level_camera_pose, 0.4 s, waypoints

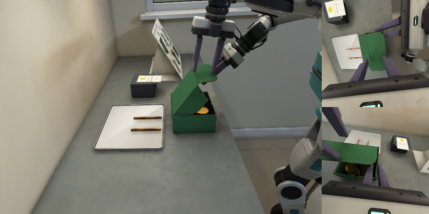R 154 388 855, -72 70 1, 3 1 100, 16. L 136 301 755, -16 99 0, 99 16 -1, 55. Base. Camera 523, -2 51 86, 100 5 0
R539597464428570501503501600016 L534575439484599500599516499055 B500500500

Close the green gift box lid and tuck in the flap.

R543592468428569500501501600016
